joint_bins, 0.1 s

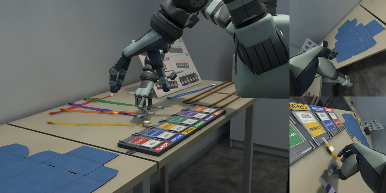R joints 128 28 14 114 -9 -13 -86, 442 -139 41, -1 0 -100, 28 96 0, 15, tips 14 20 90, 14 59 91, 5 36 62, -8 34 56. L joints 155 2 -86 120 -71 -21 -35, 327 458 270, 0 0 -100, -100 0 0, 81, tips 13 10 103, 18 -89 104, 3 -90 105, -11 -90 102. Torso joints 664. Base. Camera 173 1155 427, 20 -95 -24, -98 -20 -2

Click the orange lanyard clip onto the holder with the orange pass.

128 132 120 119 124 110 113 48 128 128 128 128 128 128 128 128 128 128 128 128 128 128 128 128 128 128 128 255 128 128 128 128 128 128 128 128 128 128 128 128 128 128 128 128
